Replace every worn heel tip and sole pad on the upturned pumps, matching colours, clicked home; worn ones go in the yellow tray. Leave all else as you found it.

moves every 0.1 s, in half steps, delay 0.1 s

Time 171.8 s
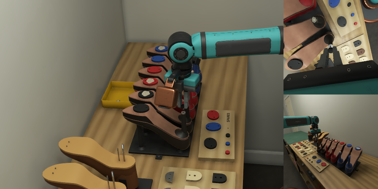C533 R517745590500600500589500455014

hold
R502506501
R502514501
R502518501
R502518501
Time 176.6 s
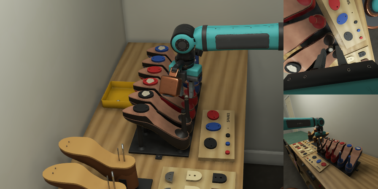C533 R522749612500600500589500454029

hold
hold
R502500499
R502498499500500500471
hold
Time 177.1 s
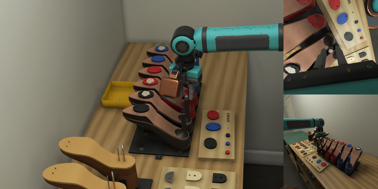C533 R522750612500600500589500454029

R502498499
hold
R502494499
R502484499
R502474499
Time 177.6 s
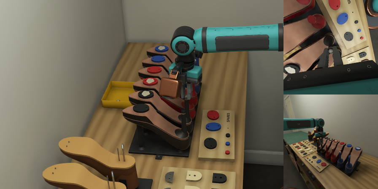C533 R522750612500600500589500454014

R502464499
R502458499
R502458499
R502470499
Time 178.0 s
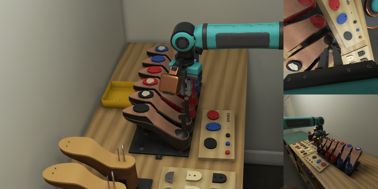C533 R522746612500600500589500454014

R502480499
hold
hold
hold
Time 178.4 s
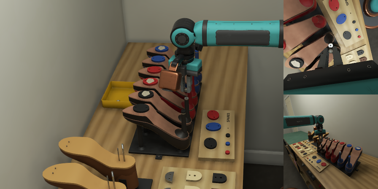C533 R522743612500600500589500454014

hold
R482488524
R460476550
R430462584
R409456608
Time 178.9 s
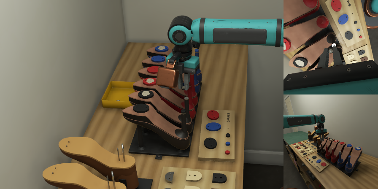C533 R518741616500600500589500454014

R395462624
R390476634
R385488638
R383496640
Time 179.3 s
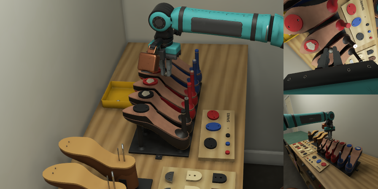C533 R503736634500600499589499454014

R382498643
R382500643
R385508638
R391522630
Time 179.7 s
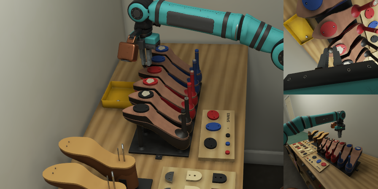C533 R484735656500600499589499454014

R406546611
R424572592
R441608570
R453638555
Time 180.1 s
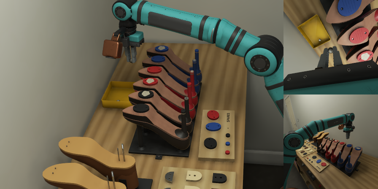C533 R470743673501600499589499454014

R459660549
R464670543
R467666538
R472656533
